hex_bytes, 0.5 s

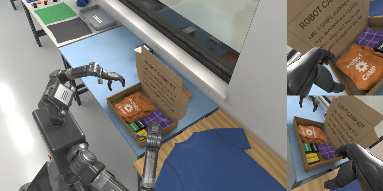R 47 1153 763, -6 97 22, 20 -20 96, 84, tips 15 -3 124, 21 97 126, 4 96 125, -13 97 122, -28 98 106. L -174 1190 1174, 16 99 1, -94 15 -30, 72, tips 15 -3 124, 21 -90 125, 4 -90 125, -13 -91 122, -28 -93 108. Base. Camera 1385, 0 74 68, 100 -1 0

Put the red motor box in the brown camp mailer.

81B8298058077FB8001FA8008008008008008008008008008008008008008008007D380880B8008008003F4800800800800800800800800800800800800800800800924D577CE
